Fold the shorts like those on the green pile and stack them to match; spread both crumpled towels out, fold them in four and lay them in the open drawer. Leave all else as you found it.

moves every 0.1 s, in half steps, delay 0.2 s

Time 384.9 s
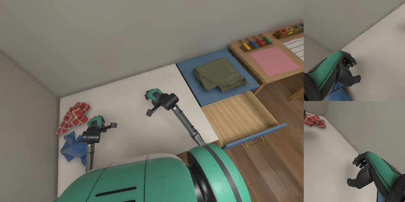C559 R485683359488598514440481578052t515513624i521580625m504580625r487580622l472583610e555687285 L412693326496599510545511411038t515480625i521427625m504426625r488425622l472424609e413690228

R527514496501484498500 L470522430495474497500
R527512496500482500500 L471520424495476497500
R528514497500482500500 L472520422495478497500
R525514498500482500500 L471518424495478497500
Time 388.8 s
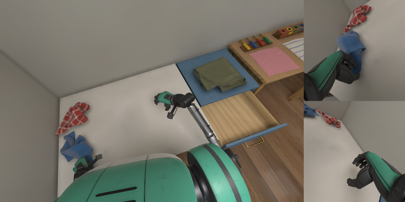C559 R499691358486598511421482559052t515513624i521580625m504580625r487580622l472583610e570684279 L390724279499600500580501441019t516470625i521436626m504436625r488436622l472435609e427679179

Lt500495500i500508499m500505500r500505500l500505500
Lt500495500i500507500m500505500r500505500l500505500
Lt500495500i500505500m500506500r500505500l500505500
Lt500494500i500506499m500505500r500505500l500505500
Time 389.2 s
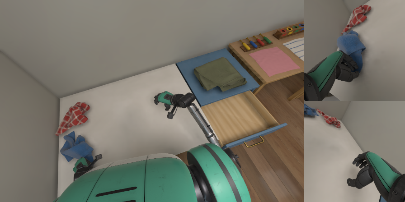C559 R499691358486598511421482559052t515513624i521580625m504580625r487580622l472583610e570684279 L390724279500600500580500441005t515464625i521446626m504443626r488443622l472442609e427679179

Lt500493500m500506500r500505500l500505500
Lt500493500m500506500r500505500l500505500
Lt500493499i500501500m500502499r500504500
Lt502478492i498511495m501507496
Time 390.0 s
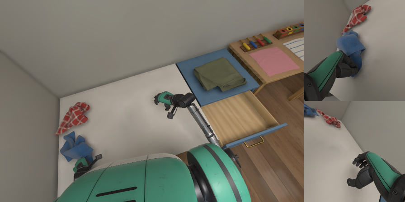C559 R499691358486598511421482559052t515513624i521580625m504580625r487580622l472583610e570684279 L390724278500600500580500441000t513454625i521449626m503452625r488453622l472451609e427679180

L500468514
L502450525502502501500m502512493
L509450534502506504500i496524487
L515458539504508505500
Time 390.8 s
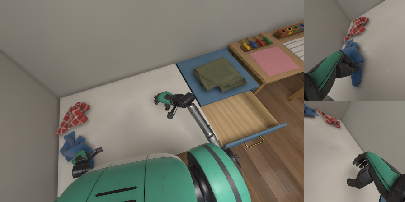C559 R499691358486598511421482559052t515513624i521580625m504580625r487580622l472583610e570684279 L392712288497600502577504437000t513450623i522452625m504452625r488453622l472451609e422683187

L517462540504510505500t501496497i499505498m500501499
L517462540506510506500t502490495i499508497m500502499
L515464539507510504500t501495497i500506498m500500499
L514470530505508503500t501502500i500502500m500499501
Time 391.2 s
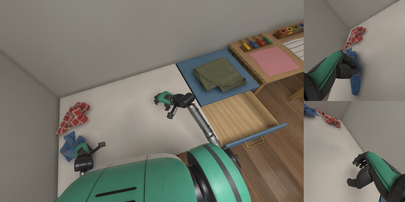C559 R499691357486598511421482559052t515513624i521580625m504580625r487580622l472583610e570684279 L396704296493600506572510432000t514453623i522448626m504451625r488449622l472448609e419686195

L508482517
Lt500501500m499499501
hold
Lt500501500i500501500m499498501
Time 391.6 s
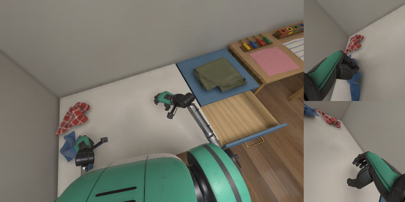C559 R499691358486598511421482559052t515513624i521580625m504580625r487580622l472583610e570684279 L399698303490599510568514428000t514454622i523448626m503451625r488449622l472447609e417688202

hold
hold
Li500499500m500499500
hold
hold
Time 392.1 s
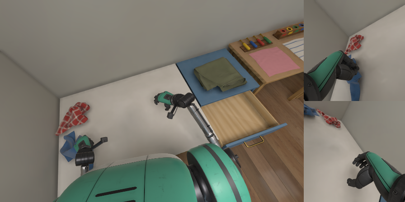C559 R499691358486598511421482559052t515513624i521580625m504580625r487580622l472583610e570684279 L399698303490599510568514428000t513456623i523450626m502449626r488449622l472447609e417688202

Lt501499499
hold
Li501497501m500501499
L496504492498492499500t501505501i502490503m500496501r499494501l499494501
L490510482498480496500t500520502i502477504m500480503r499481501l498484502
L489512476498474496500t500533501i501471502m500471501r500470500l499475501
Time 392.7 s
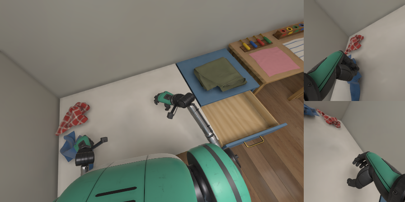C559 R499691358486598511421482559052t515513624i521580625m504580625r487580622l472583610e570684279 L398698303490599510569514429000t512457622i523451625m502449626r488449622l472447609e417688202

L489512473498472496500t500529500i501474499m501479499r501478499l502475499
L488514475498472496500t501517499i499482497m501486497l502484498
L486514474498474496500t501506500i498491497r500494499l502492498
L486514474496474495500i498497498m501496499
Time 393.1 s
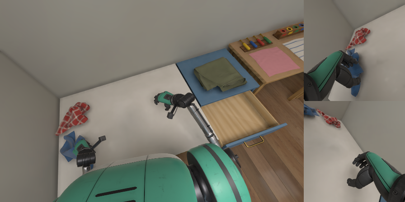C559 R499691358486598511421482559052t515513624i521580625m504580625r487580622l472583610e570684279 L396701297492599507581510443051t513488624i524421629m503422627r487421622l472420610e421689201

L488512475496474495500
L488512475498474496500t501499500e511504505
L488512475498474496500e500500500
L488512475496472495500i499501499e497500501
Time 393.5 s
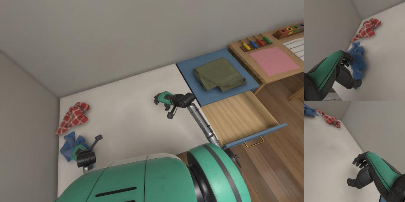C559 R499691358486598511421482559052t515513624i521580625m504580625r487580622l472583610e570684279 L393704292495600503591506459059t514491624i522416626m504417625r487416621l473415609e426690201

L487512477497472493500e493498503
L487514477499474494500t501499501e499500502
L488512475498474496500e506504502
L491514477497474498500e502502501
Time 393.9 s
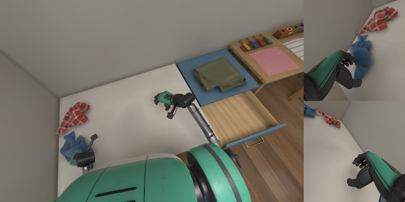C559 R499691358486598511421482559052t515513624i521580625m504580625r487580622l472583610e570684279 L391707287499600501598502479058t514490624i521417625m504417625r487416621l473415609e426690201

L495516482498476499500e499500502
L498516484500478500500e496498499
L498516484500476500500
L498516484500476500500
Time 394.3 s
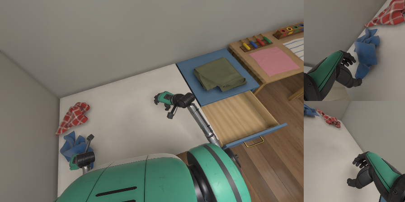C559 R499691358486598511421482559052t515513624i521580625m504580625r487580622l472583610e570684279 L389710282500600500600500497057t515489625i521417625m504417625r487416621l473415609e426690201

L498518484500478500500
L498518484500478500500e512502503
L498518484500476500500e511502505
L498520489500484500500
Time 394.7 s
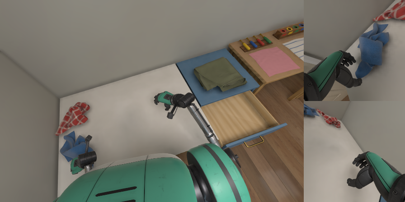C559 R499691358486598511421482559052t515513624i521580625m504580625r487580622l472583610e570684279 L388714279500600500599500514057t515489625i521417625m504417625r487416621l473415609e429690201

L499524497
L500528500
L500530500
L500530500
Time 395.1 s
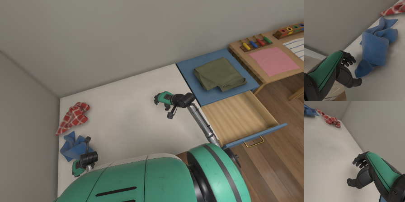C559 R499691358486598511421482559052t515513624i521580625m504580625r487580622l472583610e570684279 L388718277500600500597500523057t515489625i521417625m504417625r487416621l473415609e431690202

L500528500
L500518500
hold
hold
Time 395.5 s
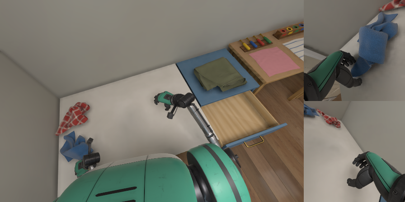C559 R499691358486598511421482559052t515513624i521580625m504580625r487580622l472583610e570684279 L388725277500600500597500523057t515489625i521417625m504417625r487416621l473415609e432690200

hold
hold
hold
L499498497
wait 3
L498500503498500503500t500496500i500505501m500504500r500505500l500506500
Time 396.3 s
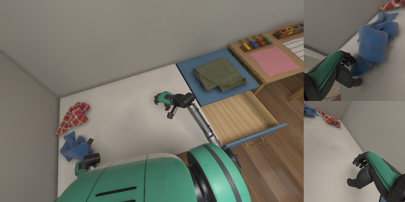C559 R499691357486598511421482559052t515513624i521580625m504580625r487580622l472583610e570684279 L388725277500600500597500523057t515489625i521417625m504417625r487416621l473415609e433690200

L497500505497500505500m500505500
Lt500496500i500505500m500505500r500505500l500506500
Lt500496500i500505500m500505500r500505500l500506500
L500500500t500496500i500506500m500505500r500505500l500506500
Lt500496500i500505500m500505500r500505500l500506500
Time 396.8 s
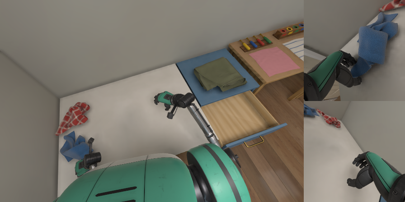C559 R499691358486598511421482559052t515513624i521580625m504580625r487580622l472583610e570684279 L388725277498600499597502523049t515486625i521422626m504421625r487421621l473421609e432690201

Lt500496500i500506500m500505500r500505500l500505500
Lt500495500i500506500m500505500r500505500l500505500
Lt500495500i500506500m500505500r500505500l500505500
Lt500495500i500506500m500505500r500505500l500505500
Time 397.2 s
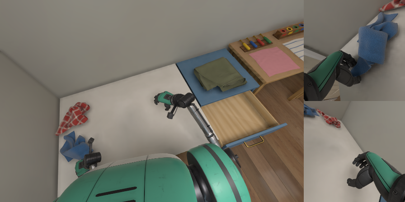C559 R499691358486598511421482559052t515513624i521580625m504580625r487580622l472583610e570684279 L388725277498600499597502523038t515481625i521429626m504428625r487427621l473428609e432690201

Lt500494500i500506500m500505500r500505500l500505500
Lt500494500i500507500m500505500r500505500l500505500
Lt500494499i500507499m500505500r500505500l500504500
Lt499494499i500507499m500505500r500505500l500504500
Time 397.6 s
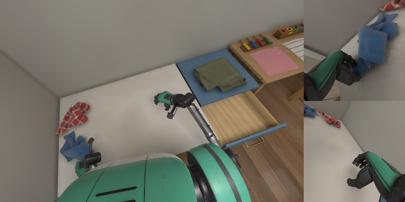C559 R499691358486598511421482559052t515513624i521580625m504580625r487580622l472583610e570684279 L388725278498600499597502523026t515476625i521436626m504434625r487434621l472435609e432690201

Lt499495500i500506500m500505500r500505500l500504500
Lt500496500i500505500m500505500r500505500l500504500
Lt500495500i500506500m500505500r500505500l500504500
Lt500493500i500508499m500505500r500505500l500505500
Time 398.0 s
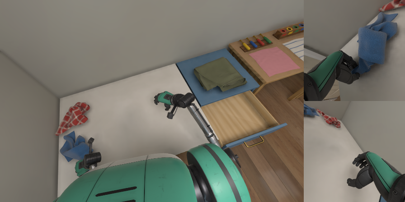C559 R499691358486598511421482559052t515513624i521580625m504580625r487580622l472583610e570684279 L388725278498600499597502523013t515470624i521443626m504440625r487440622l472440609e432690201

Lt500492499i500508498m500506499r500505500l500505500
Lt500495499i500508498m500506500r500505500l500505500
Lt500496499i499504499m500506500r500505500l501505500
Lm500507499r500505500
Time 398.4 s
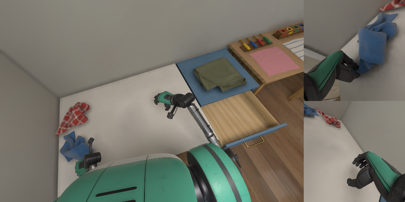C559 R499691357486598511421482559052t515513624i521580625m504580625r487580622l472583610e570684279 L388725277498600499597502523008t515469626i522447627m504445626r487446622l472446609e432690201

Lt500485496i499508497m501504497
Lt502469488i498517493m501507495l500501500
Lt505455478i497524488m501511493
Lt505454476i497526487m501513493
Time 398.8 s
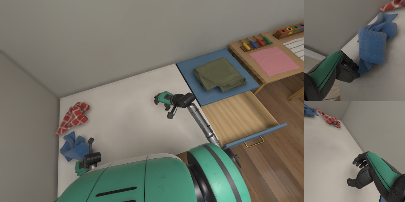C559 R499691358486598511421482559052t515513624i521580625m504580625r487580622l472583610e570684279 L388725277498600499597502523006t516470626i521448626m504449626r487452622l473451609e432690201

hold
hold
L503478514501504503500t506455476i497527487m504514493
L503454528501508503500
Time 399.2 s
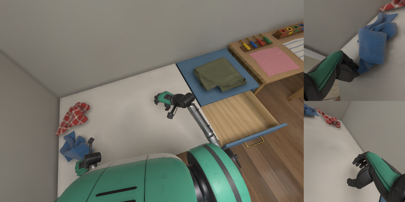C559 R499691358486598511421482559052t515513624i521580625m504580625r487580622l472583610e570684279 L388725278498600499597502523003t515466625i521448626m501448626r487453622l472451609e432690201

L504442534499512502500e475508534
L506442535500514500500e473506535
L512448537499516504500
L517452540502520508500
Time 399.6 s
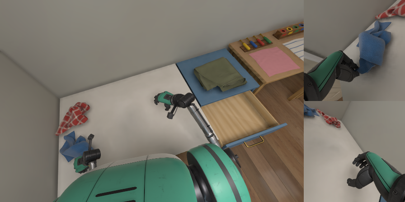C559 R499691357486598511421482559052t515513624i521580625m504580625r487580622l472583610e570684279 L388717282496600499598504518002t515466625i521449626m501448626r487453622l472451609e429691205

L519454541501524510500
L521452540501524510500
L521454540501522510500
L519454541502522508500
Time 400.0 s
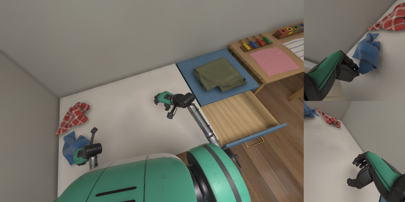C559 R499691358486598511421482559052t515513624i521580625m504580625r487580622l472583610e570684279 L391706291491600500600509504002t515466625i521449626m501448626r487453622l472451609e425692211

L519454541502524508500e502502533
L520454539502524511500e510502533
L521454540502524511500
L521454540502524508500
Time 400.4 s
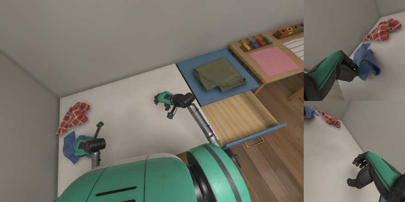C559 R499691358486598511421482559052t515513624i521580625m504580625r487580622l472583610e570684279 L395696299485599503598516487002t516465625i521449626m501448626r487453622l472451609e422692219

L519454541502524508500
R500498500 L519454541502524511500
L520450535505524511500
L522448531510526511500
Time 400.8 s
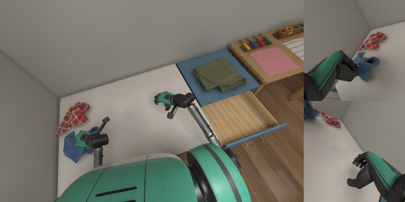C559 R499691358486598511421482559052t515513624i521580625m504580625r487580622l472583610e570684279 L400686308478597507593523470002t516465625i521448626m501448626r487453622l472451609e421692227

L524446530511528512500
L523446527511528512500
L522446529510528511500e495496518
L521446530510526514500e507498519
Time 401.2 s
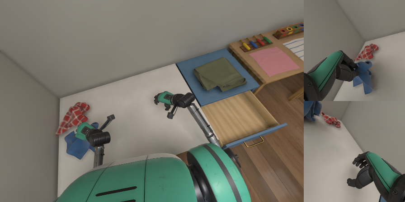C559 R499690358486598511421482559052t515513624i521580625m504580625r487580622l472583610e570684279 L404675316472594517583533455001t517464625i521448626m501448626r487453622l472451609e418691232

L524448530511526512500e504498519
L524446530511528512500e494496520
L522446529510528511500e486492522
L520446528511528512500e483490522
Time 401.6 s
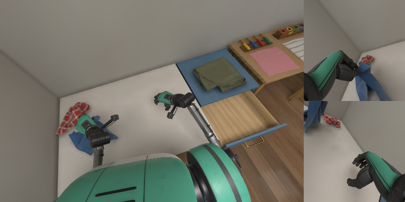C559 R499690358486598511421482559052t515513624i521580625m504580625r487580622l472583610e570684279 L409664322468590530569544443001t517464625i521447626m501448626r487453622l472451609e418690237

L522448529511528512500e483490522
L522448529511526512500
L521442523512524510500
L518442517513520506500
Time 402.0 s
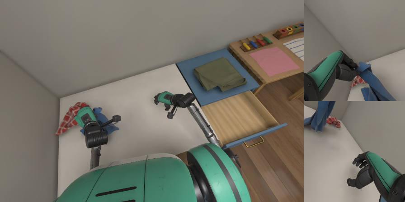C559 R499691357486598511421482559052t515513624i521580625m504580625r487580622l472583610e570684279 L414652329468584543552554434001t518464625i522447627m501448626r487453622l472451609e415688242

L517440514513520506500
L517440514513520506500
L517440514514518504500e480480527
L517442514514518504500e474478526
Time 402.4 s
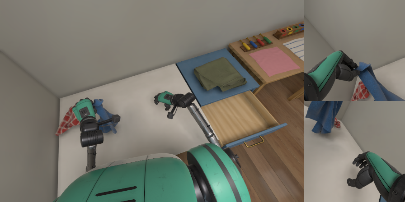C559 R499690358486598511421482559052t515513624i521580625m504580625r487580622l472583610e570684279 L418640334470578555537563432001t518463625i522446627m501448626r487453622l472451609e413686248

L517440514514520504500e481480526
L517440514513520506500e489482528
L517440514514518507500
L516446513513516506500
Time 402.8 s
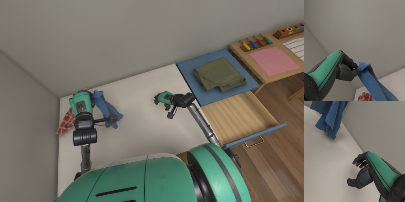C559 R499690358486598511421482559052t515513624i521580625m504580625r487580622l472583610e570684279 L422627337476571566526570434001t519463625i522446627m501448626r487453622l472451609e409681255

L510466507508512503500
L503486502
hold
hold
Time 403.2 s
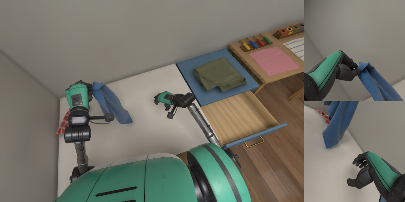C559 R499690358486598511421482559052t515513624i521580625m504580625r487580622l472583610e570684279 L425616340482565574515576437001t519463625i522446627m501448626r487453622l472451609e408678260

hold
hold
hold
hold
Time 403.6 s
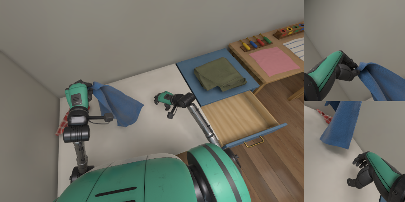C559 R499690358486598511421482559052t515513624i521580625m504580625r487580622l472583610e570684279 L425615340482565574515576437001t519463625i522446627m501448626r487453622l472451609e408678260

hold
hold
hold
hold
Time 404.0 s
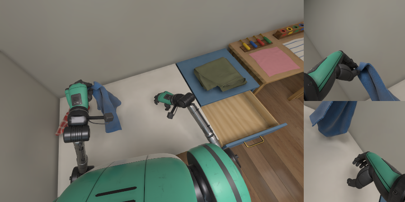C559 R499690358486598511421482559052t515513624i521580625m504580625r487580622l472583610e570684279 L425616340482565574515576437001t519463625i522446627m501448626r487453622l472451609e408678260

hold
hold
hold
hold
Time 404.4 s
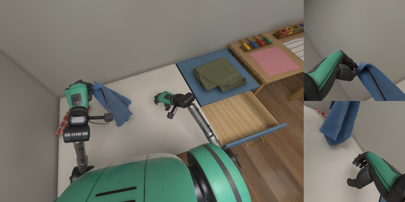C559 R499690358486598511421482559052t515513624i521580625m504580625r487580622l472583610e570684279 L425616340482565574515576437001t519463625i522446627m501448626r487453622l472451609e408678260

hold
hold
hold
hold
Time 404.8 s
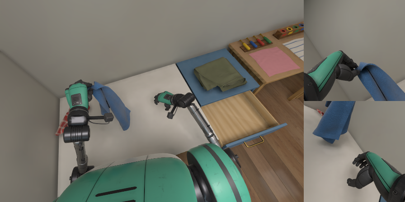C559 R499690358486598511421482559052t515513624i521580625m504580625r487580622l472583610e570684279 L425616340482565574515576437001t519463625i522446627m501448626r487453622l472451609e408678260

hold
hold
hold
hold
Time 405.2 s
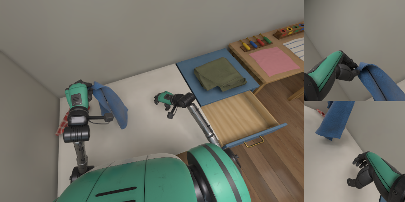C559 R499690358486598511421482559052t515513624i521580625m504580625r487580622l472583610e570684279 L425616340482565574515576437001t519463625i522446627m501448626r487453622l472451609e408678260

hold
hold
hold
hold
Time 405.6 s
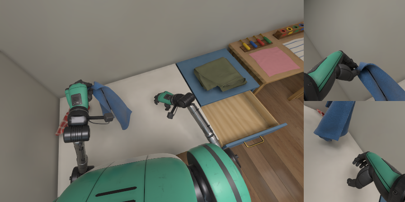C559 R499690358486598511421482559052t515513624i521580625m504580625r487580622l472583610e570684279 L425616340482565574515576437001t519463625i522446627m501448626r487453622l472451609e408678260

hold
hold
hold
hold
